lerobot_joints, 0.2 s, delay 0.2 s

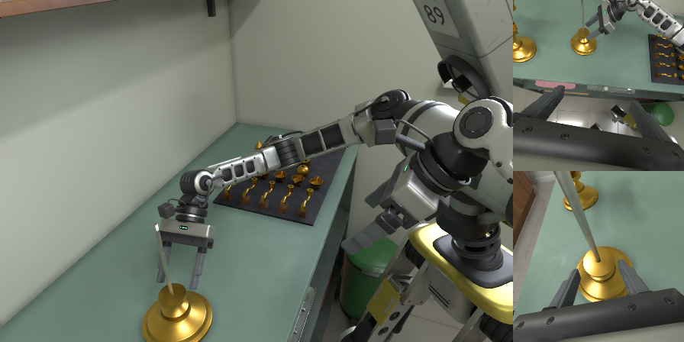R joints 51 38 -46 80 -99 60 -34, 594 -159 100, 41 59 -70, 83 -56 1, 64. L joints 115 46 -76 137 -81 74 -132, 313 47 326, 37 -44 -82, -76 -65 0, 110. Torso joints 417. Base. Camera 593 381 665, -27 -81 -52, -94 34 -3
{"right_j1.pos": 50.7, "right_j2.pos": 38.3, "right_j3.pos": -45.8, "right_j4.pos": 79.9, "right_j5.pos": -99.4, "right_j6.pos": 59.6, "right_j7.pos": -33.9, "right_grip.pos": 58, "left_j1.pos": 114.6, "left_j2.pos": 45.7, "left_j3.pos": -75.9, "left_j4.pos": 137.2, "left_j5.pos": -80.6, "left_j6.pos": 73.7, "left_j7.pos": -131.6, "left_grip.pos": 100, "t1.pos": 416.9, "forward.pos": 0.0, "left.pos": 0.0, "turn_left.pos": 0.0}

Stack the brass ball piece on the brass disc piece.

{"right_j1.pos": 45.4, "right_j2.pos": 53.6, "right_j3.pos": -43.5, "right_j4.pos": 94.3, "right_j5.pos": -94.0, "right_j6.pos": 65.9, "right_j7.pos": -33.5, "right_grip.pos": 58, "left_j1.pos": 114.6, "left_j2.pos": 45.7, "left_j3.pos": -75.9, "left_j4.pos": 137.2, "left_j5.pos": -80.6, "left_j6.pos": 73.7, "left_j7.pos": -131.6, "left_grip.pos": 100, "t1.pos": 416.9, "forward.pos": 0.0, "left.pos": 0.0, "turn_left.pos": 0.0}
